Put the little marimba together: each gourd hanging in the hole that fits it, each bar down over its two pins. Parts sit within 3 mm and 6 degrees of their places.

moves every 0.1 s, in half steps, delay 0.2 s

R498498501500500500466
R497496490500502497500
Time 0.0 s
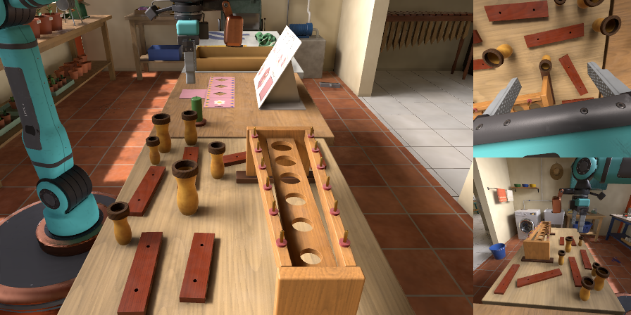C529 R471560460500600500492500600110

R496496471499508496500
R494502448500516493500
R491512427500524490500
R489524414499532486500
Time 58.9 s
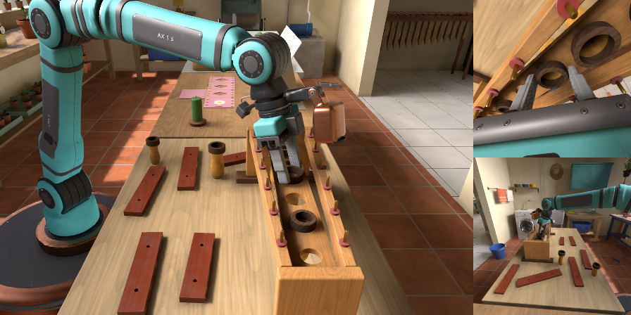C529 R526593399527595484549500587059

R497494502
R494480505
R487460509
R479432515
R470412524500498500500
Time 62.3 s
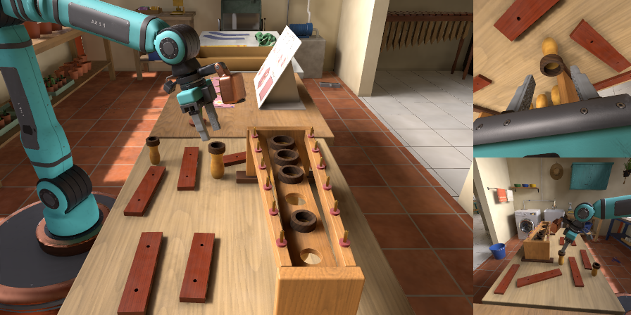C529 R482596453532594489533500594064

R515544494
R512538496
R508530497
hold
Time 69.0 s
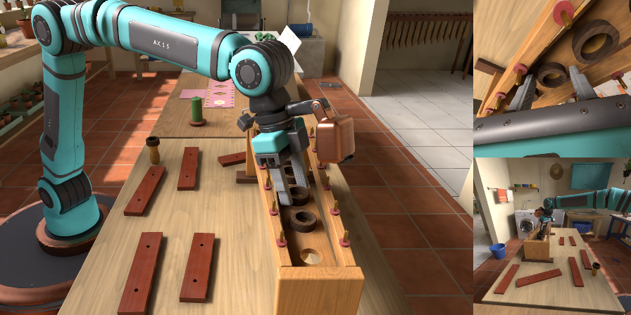C529 R525590381528594481556500583056

R435400560500494500500
R414412580500492500500
R401432595500492500500
R393456605501492502500
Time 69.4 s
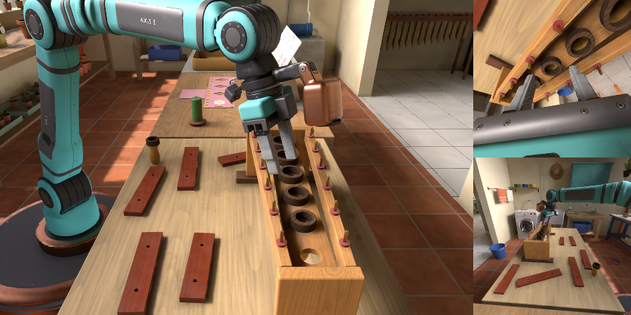C529 R517576388529594481554500584056

R390474610501492502500
R386490612501490502500
R386498612501490502500
R384508612501490502500
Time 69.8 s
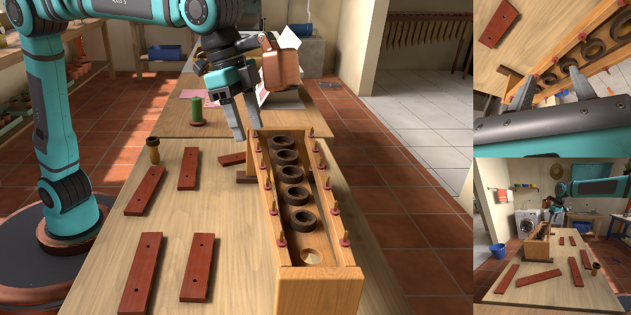C529 R501570405529594483550500587056

R386516612501490502500
R386522612501490502500
R388526614501490502500
R388530611501490502500
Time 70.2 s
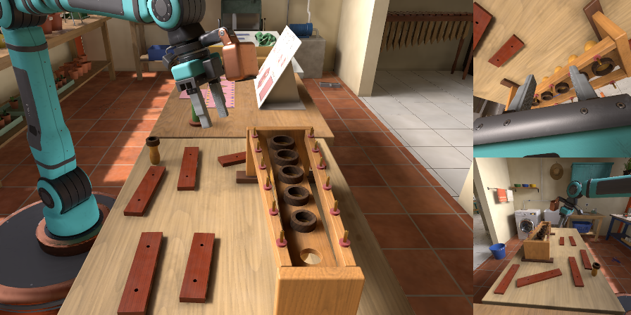C529 R484573422530594485545500589056

R388534611503490500500
R390538610503490500500
R390542610501490502500
R392546611501490502500
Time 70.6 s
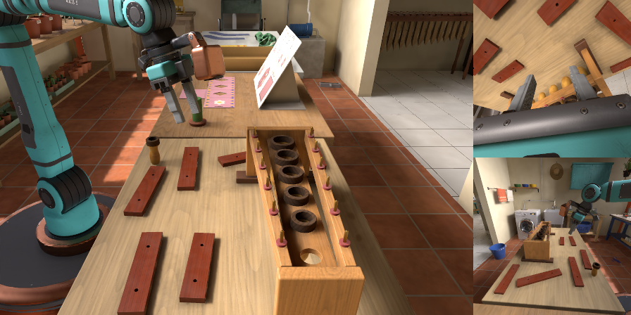C529 R467578439530594487541500591056

R394548609501490502500
R395554607501490502500
R395558604500492500500
R403562598500492500500
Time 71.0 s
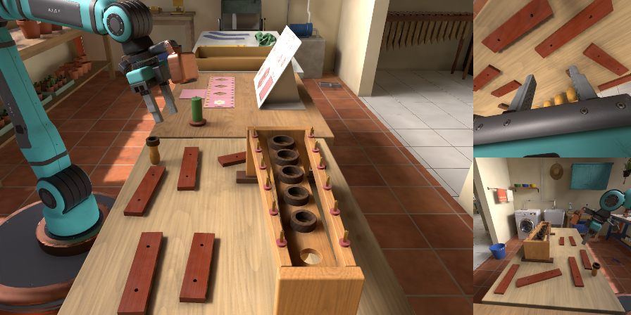C529 R451585455530595488536500593056

R414562585
R437560566503496500500
R465554540503496500500
R486542518
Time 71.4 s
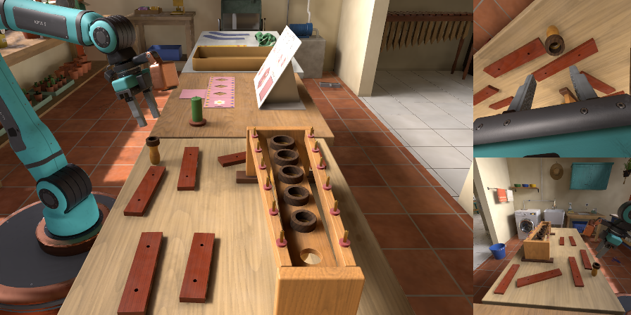C529 R437595469531594489532500595056

hold
hold
hold
R500500500
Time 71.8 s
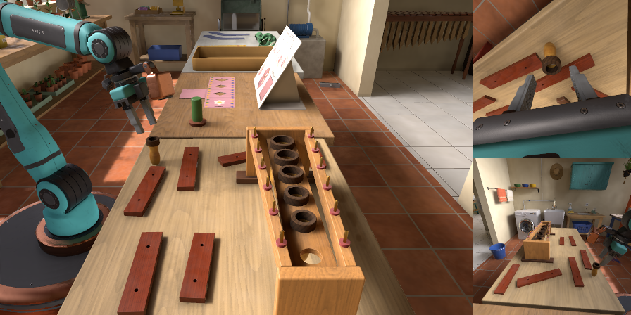C529 R436600472531595490531500595056

hold
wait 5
R505514496
R508528494498500501500
R514542492
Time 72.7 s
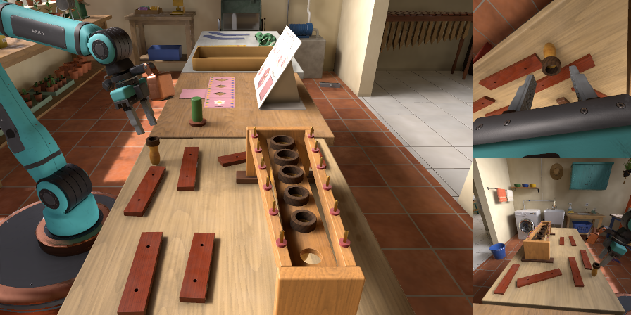C529 R436601472531595490531500595056

R514544492
R511538495
R508528497
R503516498
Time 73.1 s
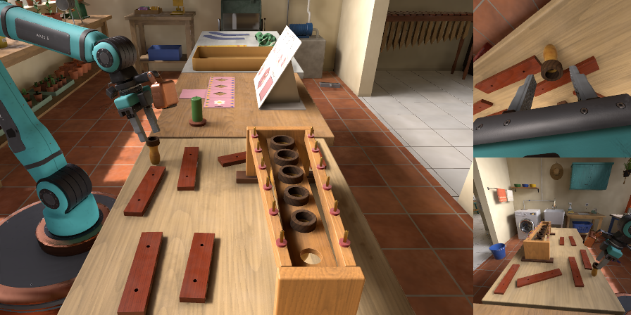C529 R438607471530595490531500595056

R502508499
hold
hold
hold
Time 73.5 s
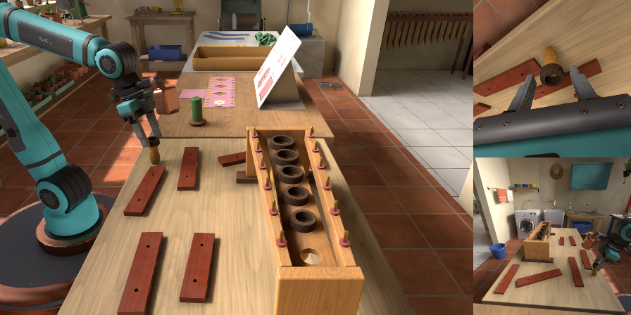C529 R439610470530595490531500595056

R500498500500500500460
R500498500500500500460
R500498500500500500460
R497498500500500500490
R497496500500500500490
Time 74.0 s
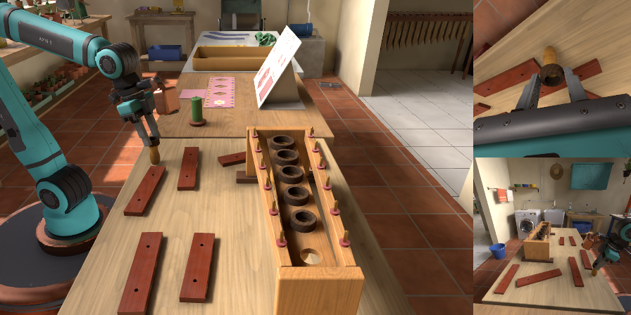C529 R439610470530595490531500595037

R499482498499500498490
R504466492
R519448471500502500500
R536438447
R554432421500504500500
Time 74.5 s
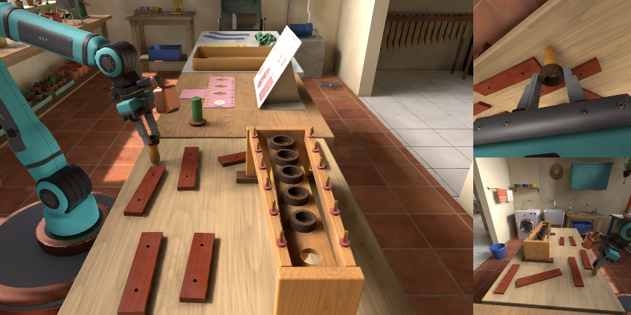C529 R439607470531595489531501595037

R570428402500506500500
R578428389500508500500
R580430382500508500500
R582432381499508498500
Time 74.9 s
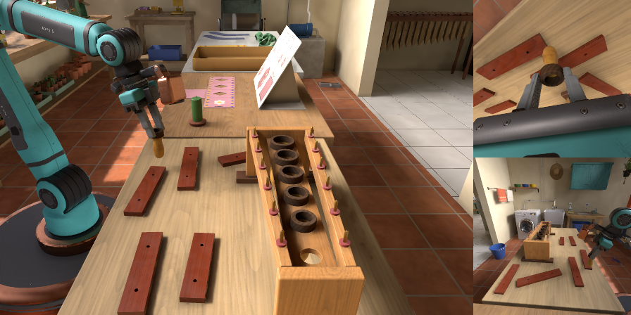C529 R447597458530595489533500594037

R582434378499508498500
R582436378499510498500
R584438377499510498500
R584440377500510500500
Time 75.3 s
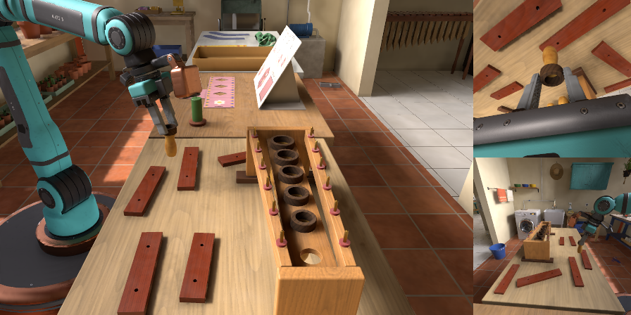C529 R460587440530595488537500593037

R584442377498510501500
R584442377497510500500
R584444377499510498500
R584444377499510498500
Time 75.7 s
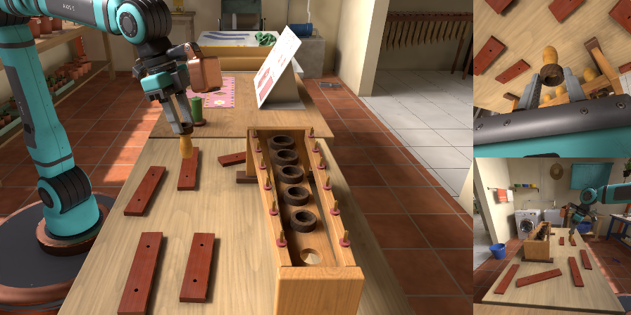C529 R473578421529595487542500591037

R585448376499510498500
R586450378500510500500
R585452376499510498500
R585454376499510498500
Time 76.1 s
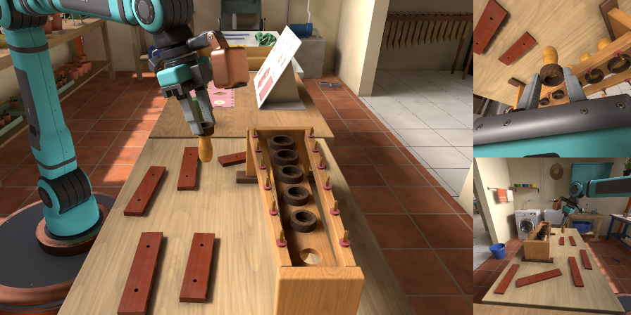C529 R486570402528595485547500588037

R587456375499510498500
R587460375497510500500
R589464374498510501500
R589470374500508500500
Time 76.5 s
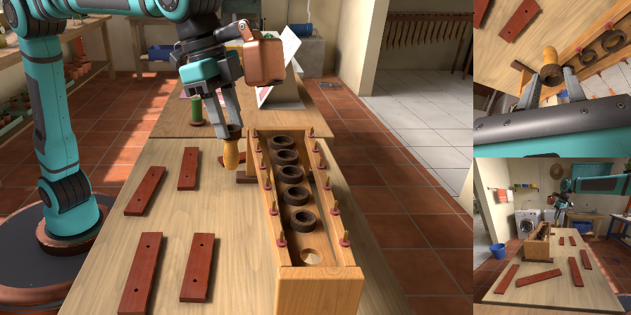C529 R500563383528595484552500586037

R590478372500508500500
R589490371499508498500
R587506375499508498500
R574528394
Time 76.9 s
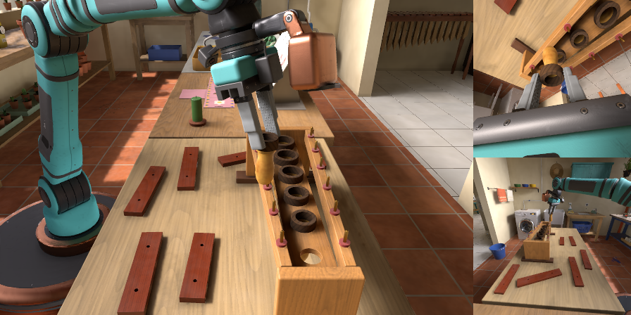C529 R514559363526595483556500583037

R559548418499504498500
R535556450499504498500
R517550475
R506534491
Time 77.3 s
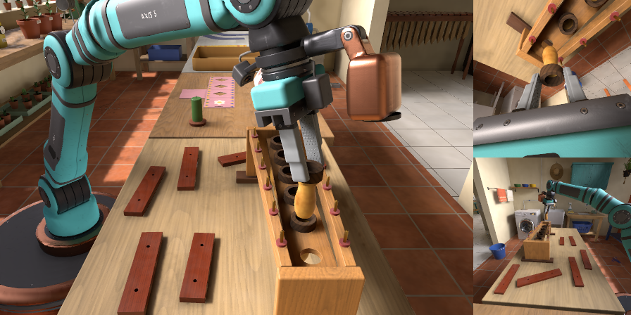C529 R525563346526595482558500581037

hold
R498506501
hold
hold
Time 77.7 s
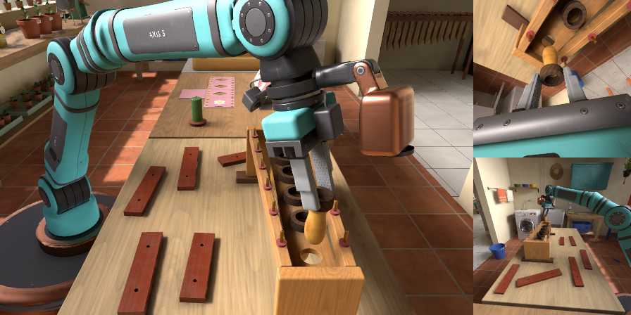C529 R527569344526595481559500581037

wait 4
R496494505
hold
hold
hold
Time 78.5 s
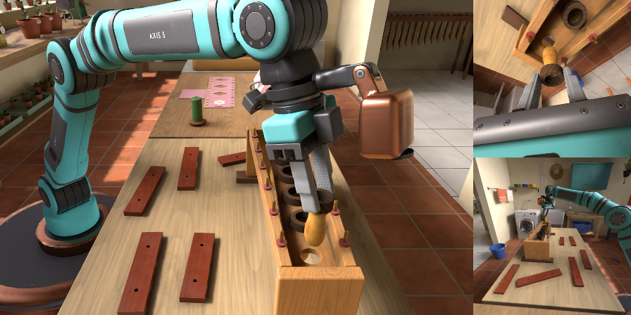C529 R527569344526595481559500581037

hold
R498518501
R498540501500500503500
R498562501
R498574501
